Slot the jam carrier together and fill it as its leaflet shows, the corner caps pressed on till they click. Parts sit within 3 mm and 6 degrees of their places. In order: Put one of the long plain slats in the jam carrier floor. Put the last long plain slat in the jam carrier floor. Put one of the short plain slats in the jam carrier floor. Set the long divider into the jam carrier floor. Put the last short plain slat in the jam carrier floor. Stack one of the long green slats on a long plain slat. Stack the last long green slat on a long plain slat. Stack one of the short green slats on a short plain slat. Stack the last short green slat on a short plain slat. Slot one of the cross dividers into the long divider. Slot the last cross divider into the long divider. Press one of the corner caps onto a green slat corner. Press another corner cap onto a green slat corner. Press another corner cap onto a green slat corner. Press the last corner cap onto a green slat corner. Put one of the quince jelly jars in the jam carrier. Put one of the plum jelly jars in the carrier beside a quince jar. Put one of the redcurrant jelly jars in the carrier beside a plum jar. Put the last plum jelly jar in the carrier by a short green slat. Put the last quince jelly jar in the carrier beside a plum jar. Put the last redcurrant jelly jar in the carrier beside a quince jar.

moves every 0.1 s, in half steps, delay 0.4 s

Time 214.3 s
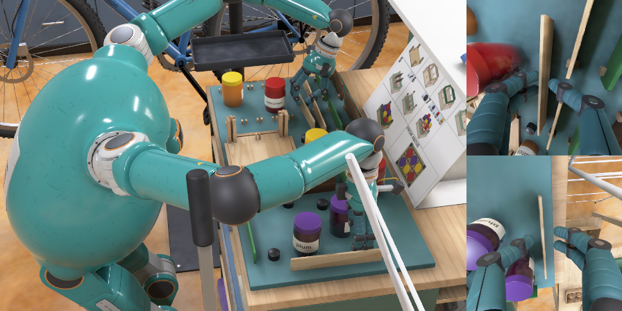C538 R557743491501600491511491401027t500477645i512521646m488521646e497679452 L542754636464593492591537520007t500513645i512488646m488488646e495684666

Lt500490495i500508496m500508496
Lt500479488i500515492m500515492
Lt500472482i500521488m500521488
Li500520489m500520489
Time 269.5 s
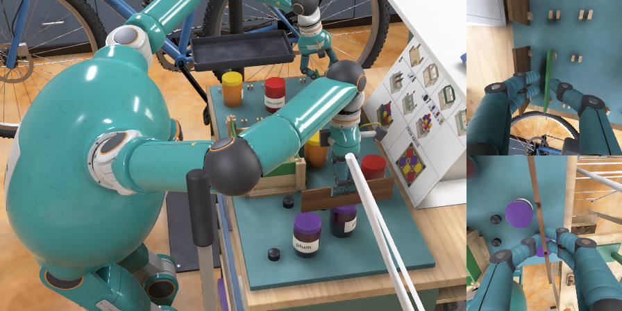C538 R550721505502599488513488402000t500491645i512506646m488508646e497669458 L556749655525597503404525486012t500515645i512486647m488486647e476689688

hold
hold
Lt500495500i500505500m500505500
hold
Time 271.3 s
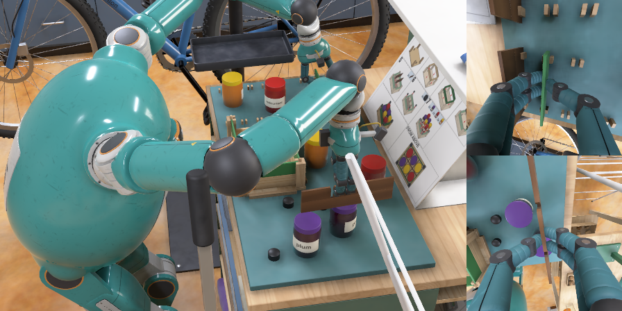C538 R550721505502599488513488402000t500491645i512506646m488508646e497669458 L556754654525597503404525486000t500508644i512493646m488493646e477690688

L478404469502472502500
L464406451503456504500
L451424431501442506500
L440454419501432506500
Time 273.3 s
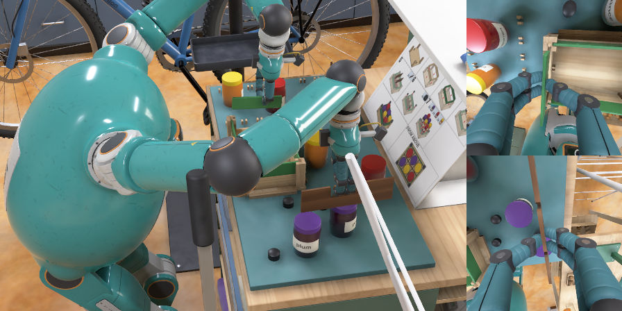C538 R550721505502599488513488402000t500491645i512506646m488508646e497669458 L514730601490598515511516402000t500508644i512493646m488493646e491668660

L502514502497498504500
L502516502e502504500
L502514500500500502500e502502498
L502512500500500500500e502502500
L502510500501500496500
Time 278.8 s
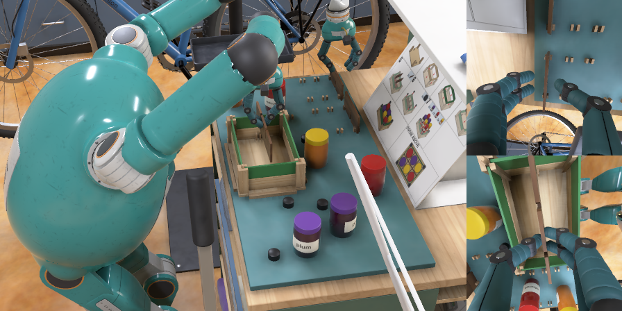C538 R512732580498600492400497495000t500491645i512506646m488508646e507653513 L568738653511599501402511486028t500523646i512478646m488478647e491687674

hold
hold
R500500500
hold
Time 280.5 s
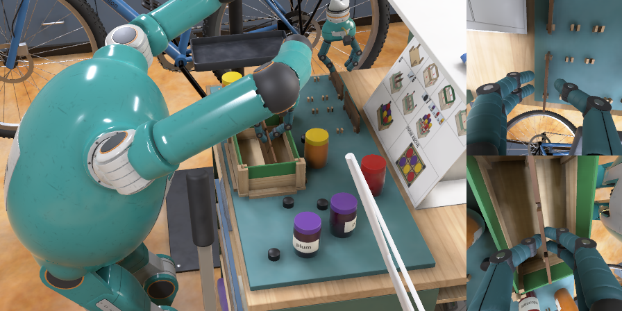C538 R515743580471596495404471495000t500491645i512506646m488508646e516668513 L568739653511599501402511486028t500523646i512478646m488478647e491687674

R488498498503500476500
R488500498503500476500
R490502499503500478500
R490502499502500482500
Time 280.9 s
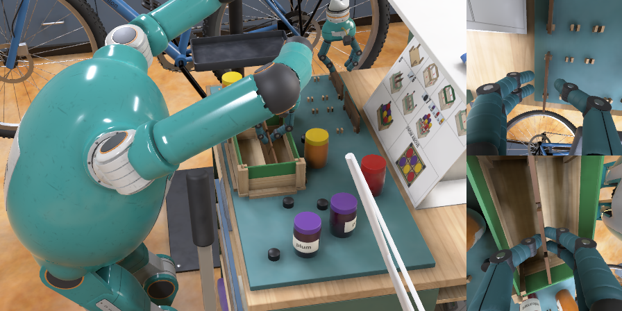C538 R516743580476597496403475495000t500491645i512506646m488508646e515665512 L568739653511599501402511486028t500523646i512478646m488478647e491687674

R492506499502500488500
R494508499501500494500
hold
hold
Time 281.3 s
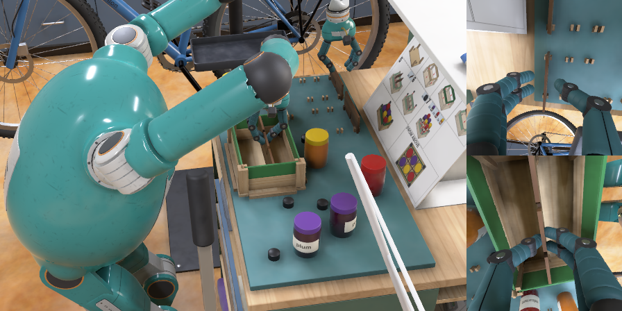C538 R513744580493600498400492495000t500491645i512506646m488508646e511659511 L568739653511599501402511486028t500523646i512478646m488478647e491687674

R500500500
hold
R500502500 L500502500t500495500i500503501m500505500
R500508500 L500516500t500494500i500504501m500506500
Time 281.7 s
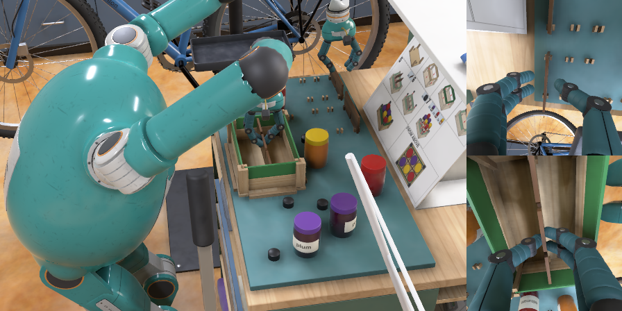C538 R513745579497600498400497495000t500491645i512506646m488508646e511658512 L568739653511599501402511486028t500523646i512478646m488478647e491687674

R498514498 L500532498
R498514498e497498506 L500542500t500494500i500506500m500506500
R500510500e497496508 L498544500t500494500i500506500m500506500
R500506500e499500504 L498534500t500494500i500506500m500506500
Re500500500 L500520500500502500500t500494500i500506500m500506500
L500512500t500494500i500506500m500506500
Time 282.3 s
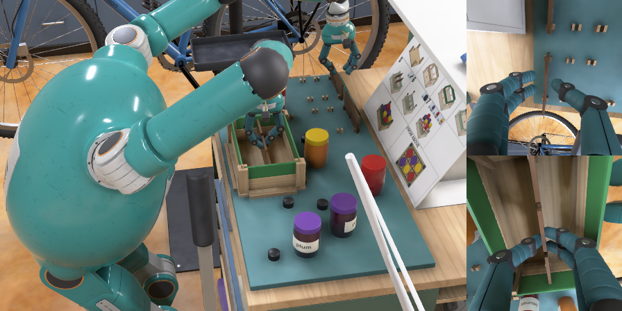C538 R513747579497600498400497495000t500491645i512506646m488508646e511659512 L568743653511599501402511486018t500518646i512481647m488483647e491690674

L502502500500500500500t500494500i500506500m500506500
Lt500499499i500507499m500501499
Lt500494497i500505498m500506497
Rt500520489i500481490m500484492 L500498500t500483491i500513494m500514493
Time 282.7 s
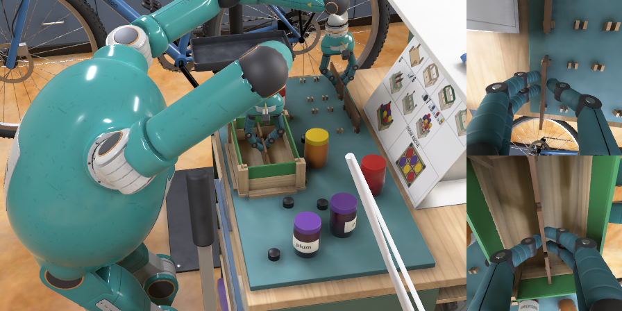C538 R513748579497600498400497495000t500491645i512506646m488508646e511659513 L568750653510599501401510487004t500511646i512488647m488490647e491692675

Rt500507497i500493497m500494498 L500486500t500473483i500519489m500521489
R500498500500500498500t500499500i500501500m500501500 L498464498500498500500t500471482i500521488m500523488
Rt500498500i500502500m500502500 L492432487500490500500i500521488
R500494500t500497500i500503500m500503500 L482410471502480500500
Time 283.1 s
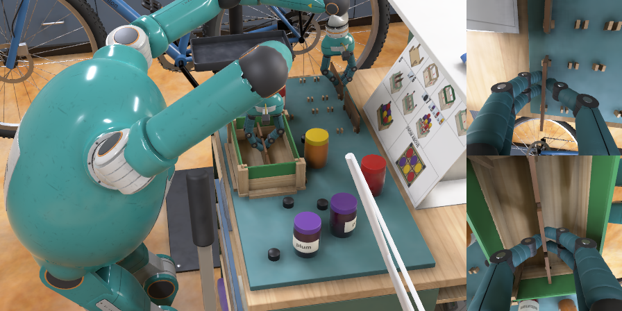C538 R513748579497600498400497495000t500491645i512506646m488508646e511659513 L568750653510599501401510487001t500510646i512491647m488491647e491692675

R498480498t500496500i500504500m500504500 L465408447504462501500
R501462494500502500500t500488499i500513500m500512500 L447422424504448501500e492448485
R501436478500506500500t500481499i500520500m500520500 L432448404504438501500e494454483
R504416456500512500500i500518500m500517500 L423476393504430503500e501462476
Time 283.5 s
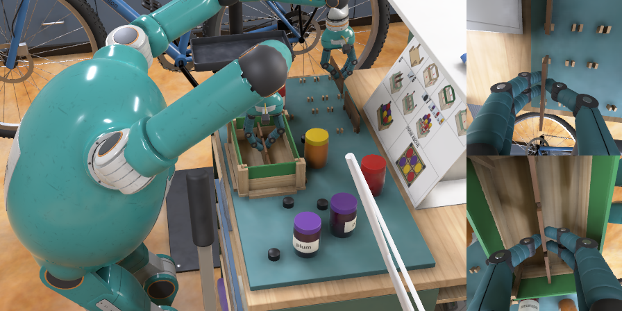C538 R513748579498600498400497495003t500489646i512508646m488510646e510658513 L567739651510599501402510481000t500508645i512492646m488492647e490686674

R504426424500522498500t500490500i500512500e474480408 L418494384502426502500e510468469
R504452396500530498500i500506500e479502382 L421498383502426502500e516470458
R507476374500532498500e480524364 L420500385503428504500e519472448
R506494360500534498500e468536357 L420500385501428504500e520472440
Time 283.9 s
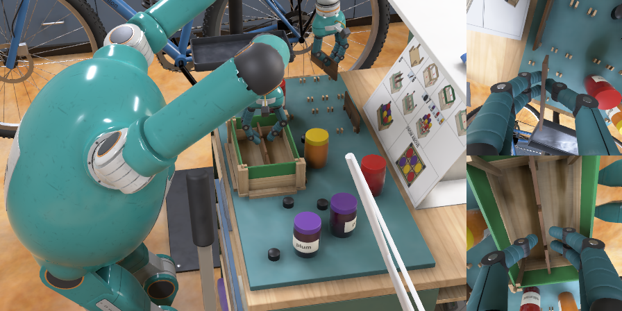C538 R513737576498600498400498498030t500475645i512522646m488523647e506652505 L554725634508599508417511445000t500508645i512492646m488492647e489676670

R507502354500532498500 L422500389501428504500e520476440
R505502353500528498500 L429500398501430504500e516474438
R505502357498520500500e432564376 L444504420501440504500
R506506360498512500500 L457510442499454504500
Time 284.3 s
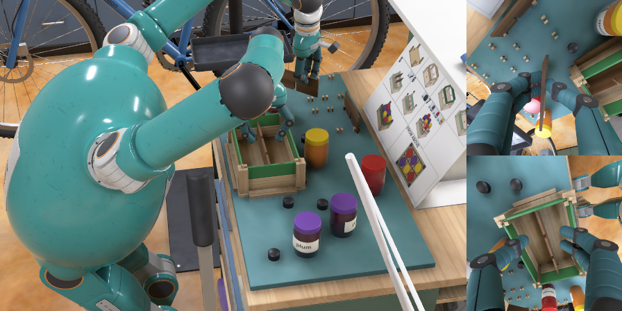C538 R514728552499600500402499520044t500469645i512530646m488530647e501656476 L537725609501599513457512410000t500508645i512492646m488492647e493670659

R509524370 L476516465498472502500
R507544388 L488518484500486500500
R503564418 L495514495
R501570450 L500506500
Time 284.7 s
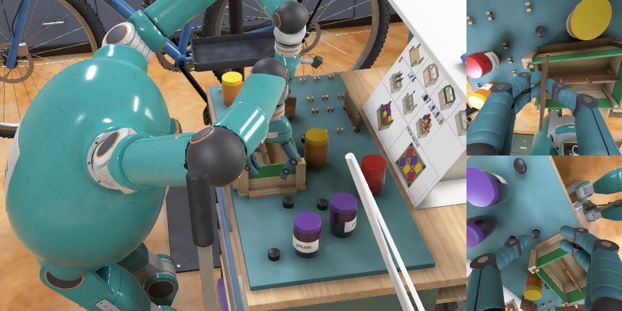C538 R515728520500600501407500538045t500469645i512531646m488531647e485670448 L522725589492599513503513401000t500508645i512492646m488492647e496665648

R501558476
R501536492
R500516500
R500506500
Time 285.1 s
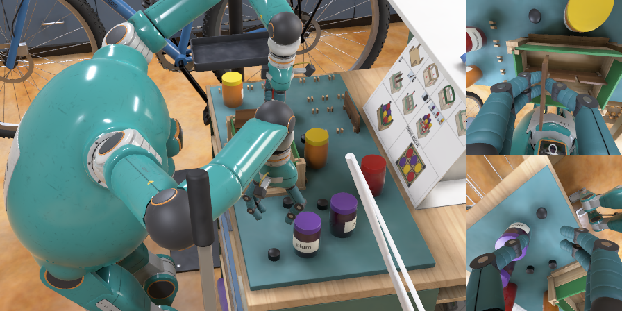C538 R516739499500600501408500539045t500469645i512531646m488531647e473681436 L520728585491599512512513402000t500508645i512492646m488492647e496666647

hold
hold
L500508500496498503500
L502514500493498505500
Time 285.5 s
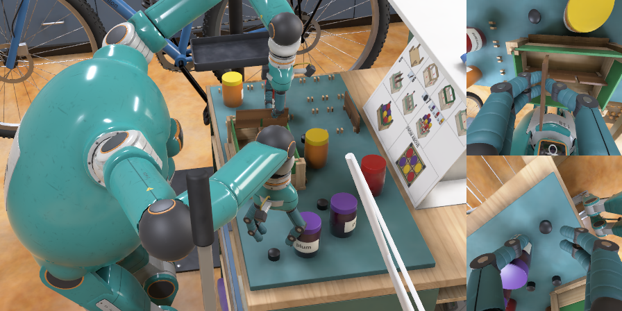C538 R516746497500600500408500539045t500469645i512531646m488531647e473682436 L520728585491599511512513402000t500508645i512492646m488492647e496666647

L504516501
L502514498498500502500
L500514500500500500500
L500510500501500496500
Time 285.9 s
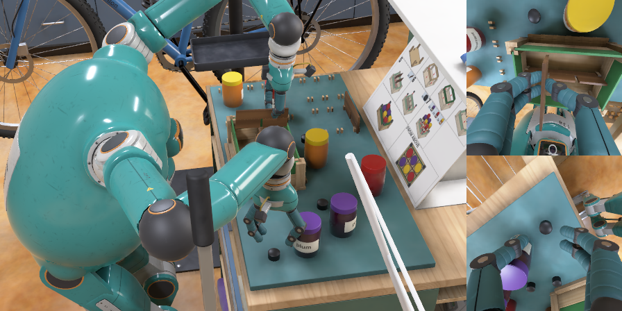C538 R516746497501600500408500539045t500469645i512531646m488531647e473682436 L520730585489599509513511401000t500508645i512492646m488492647e497668648

L498508500501500492500
L496506499501500490500
L494504499501500490500
L496504499501500490500
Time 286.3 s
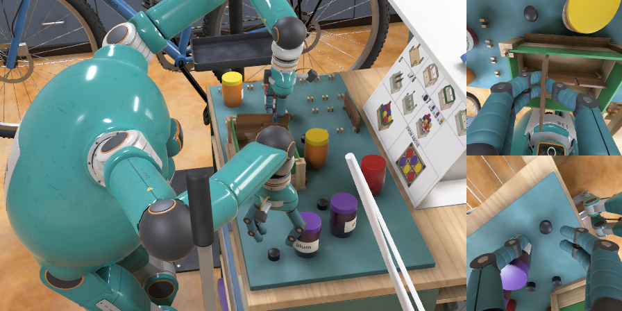C538 R516746497501600500408500539045t500469645i512531646m488531647e473682436 L520732585488599508513510401000t500508645i512492646m488492647e498669648

L498504500
hold
hold
L500510500
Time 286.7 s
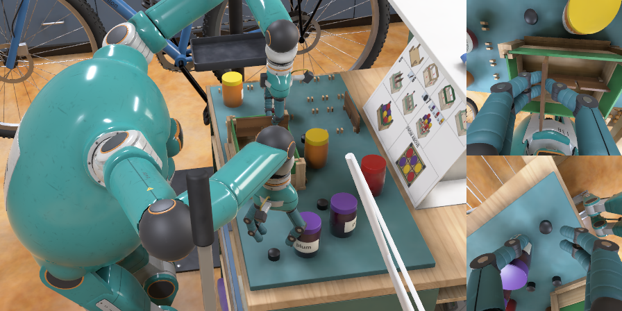C538 R516746497501600500408500539045t500469645i512531646m488531647e473682436 L520734585496599509513510401000t500508645i512492646m488492647e496668649

L500520500
L500526500
L500524498e504506497
L500520500e503502494
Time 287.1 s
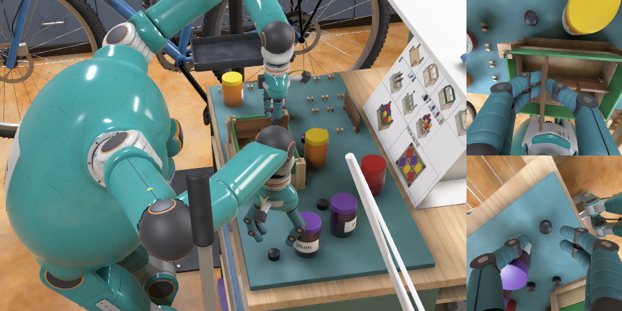C538 R516746497501600500408500539045t500469645i512531646m488531647e473682436 L520734585497600509514510401000t500508645i512492646m488492647e497668649

L498516500
L498514500
L500512500
L502512500
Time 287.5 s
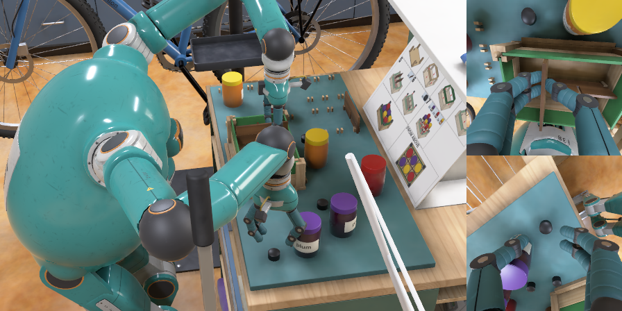C538 R516746497500600500408500539045t500469645i512531646m488531647e473682436 L520740585497599510514510401000t500508645i512492646m488492647e498669649

L500512500
hold
L500502500
hold
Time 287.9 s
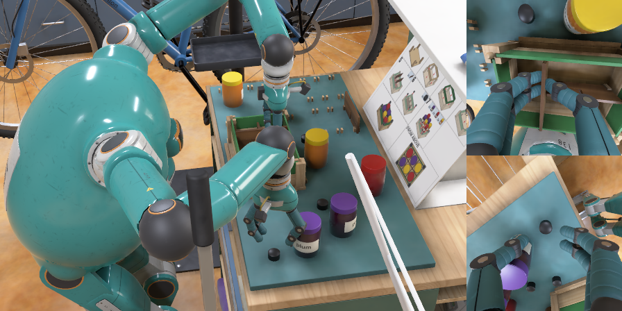C538 R516746497501600500408500539045t500469645i512531646m488531647e473682436 L519743585497600510514510401000t500508645i512492646m488492647e498671649

Lt500474484i500522488m500523488
L500502500
L500506500
L500512500
L500516500
L500516500
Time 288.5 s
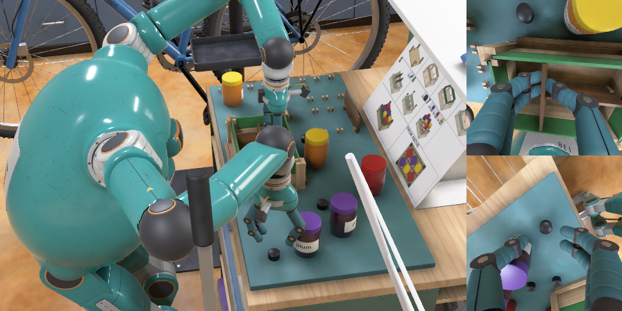C538 R516746497501600500408500539045t500469645i512531646m488531647e473682436 L520744585497600509514510401000t500508645i512492646m488492647e499671649

L500514500
L500510500
hold
hold
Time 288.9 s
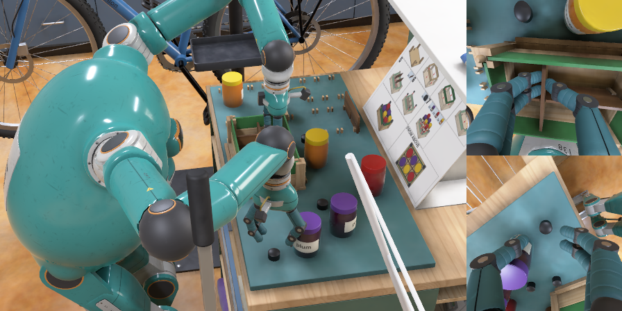C538 R516746497501600500408500539045t500469645i512531646m488531647e473682436 L520747585497600509514510401000t500508645i512492646m488492646e499673648

Lt500479489i500517492m500518492
L500500500t500493497i500506498m500506498
L500498500t500501500i500499500m500499500
L500496500t500502500i500498500m500498500
L500482500t500503500i500497500m500497500
L504464503500502500500t500503499i500496499m500496499
L515436508500514500500t500513500i500489500m500489500
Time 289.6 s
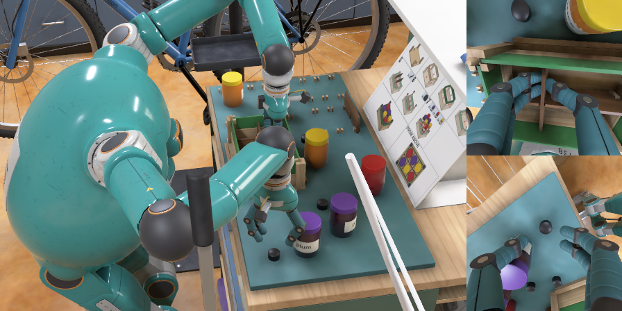C538 R516746497501600500408500539045t500469645i512531646m488531647e473682436 L520748585497600510514510401000t500508645i512491647m488491647e500673648

L530416514500528500500t500512500i500489500m500489500
L551424527500546500500e487482508
L570446537500562500500e494498511
L587472546500572498500t500501500e504518515
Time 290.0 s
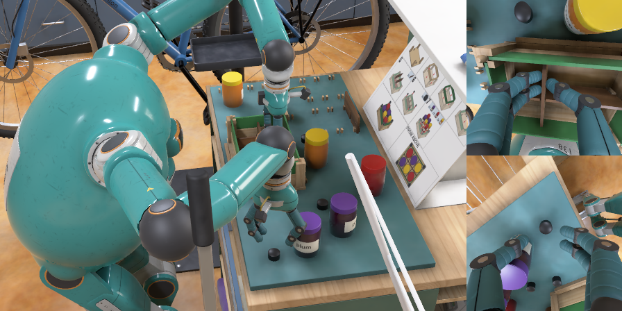C538 R516746497501600500408500539045t500469645i512531646m488531647e473682436 L520743585497599510512510401007t500512645i512488646m488488647e498670649

L594492549500576498500e509526511
L596502551500576498500e511528508
L598502551500578498500
L596504551500578498500
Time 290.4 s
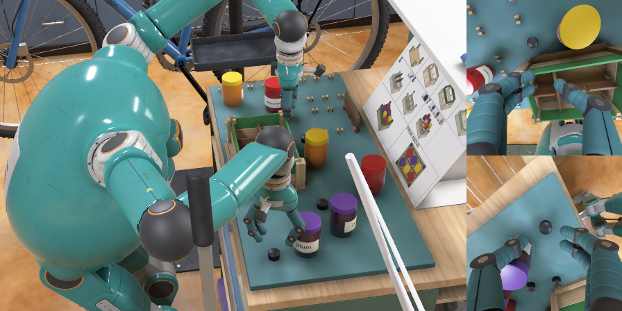C538 R516746497501600500408500539045t500469645i512531646m488531647e473682436 L533728592501600509474509404028t500523645i512478647m488478647e497670652

L594518551500576498500
L585534543498572498500
L572548536498566498500
L549546525500548498500
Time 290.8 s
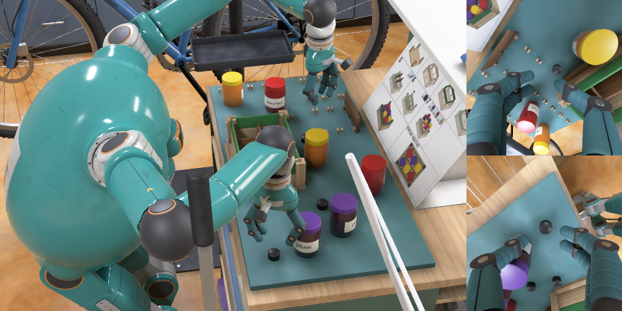C538 R516746497501600500408500539045t500469645i512531646m488531647e473682436 L551727602506600507431510428028t500523645i512478647m488478647e498675653

L528532516500530498500
L513516506
L504506503500504500500
hold
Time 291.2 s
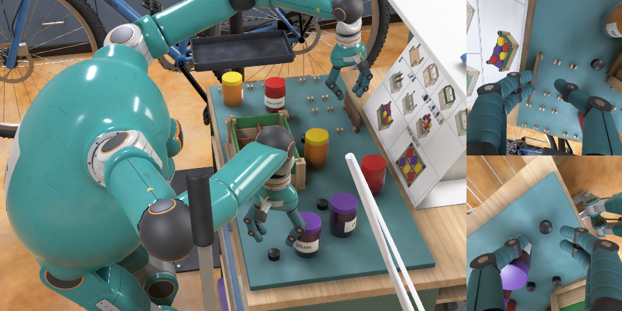C538 R516746497501600500408500539045t500469645i512531646m488531647e473682436 L571735612509600501403509477028t500523645i512478647m488478647e503686651

hold
L500516500t500496500i500505500m500505500
L500532500500500498500t500495500m500506500
L498542500i500505500
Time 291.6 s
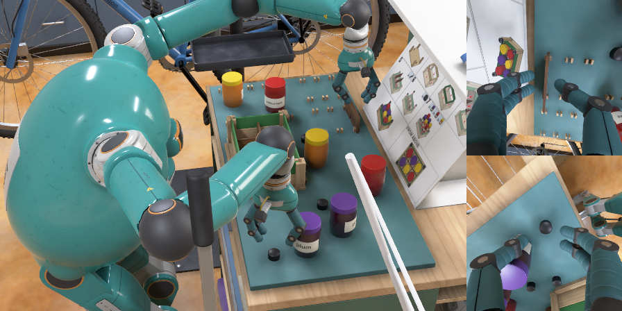C538 R516746497501600500408500539045t500469645i512531646m488531647e473682436 L574739613510600501401510487028t500523645i512478647m488478647e504687650

L500542500t500495500i500505500m500506500
L500534500t500495500i500505500m500506500
L500522500t500495500i500505500m500506500
L500510500t500495500i500506500m500506500
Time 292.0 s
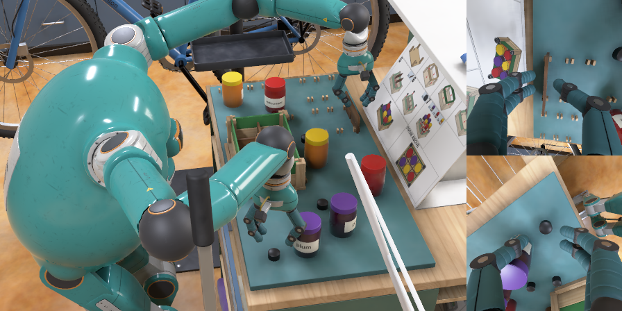C538 R516746497501600500408500539045t500469645i512531646m488531647e473682436 L574743613510599501401510487021t500520645i512481647m488482647e504690652

L500504500t500495500i500506500m500506500
Lt500495500i500506500m500506500
Lt500495500i500506499m500506499
Lt500496498i500504498m500505498
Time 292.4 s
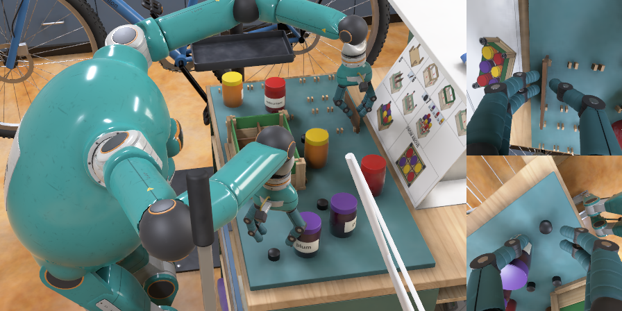C538 R516746497501600500408500539045t500469645i512531646m488531647e473682436 L574750613510599501401510486010t500514645i512487647m488488647e504692652

Lt500485492i500511494m500513493
L500498500t500475485i500519490m500520489
L500484500t500473483i500521489m500522488
L498466498m500522488
